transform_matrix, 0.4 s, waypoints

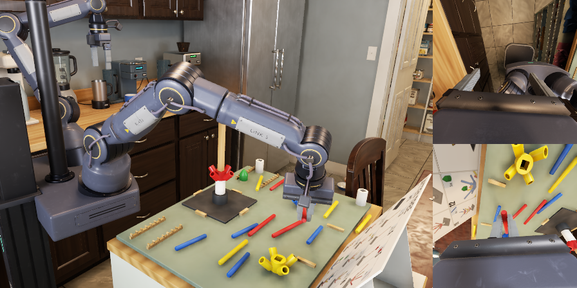R 345 -681 127, 28 19 -94, -57 82 0, 11. L 250 250 407, 0 0 -100, 0 -100 0, 110. Base. Camera -328 -1106 580, 62 71 -33, 76 -65 2
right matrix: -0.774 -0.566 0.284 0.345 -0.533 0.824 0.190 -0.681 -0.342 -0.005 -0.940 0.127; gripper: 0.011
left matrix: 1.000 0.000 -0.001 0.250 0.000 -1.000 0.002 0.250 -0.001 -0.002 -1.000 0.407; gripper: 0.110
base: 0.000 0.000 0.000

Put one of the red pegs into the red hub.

right matrix: -0.517 -0.851 0.086 0.354 -0.840 0.524 0.138 -0.616 -0.163 -0.001 -0.987 0.179; gripper: 0.000
left matrix: 1.000 0.000 -0.001 0.250 0.000 -1.000 0.001 0.250 -0.001 -0.001 -1.000 0.407
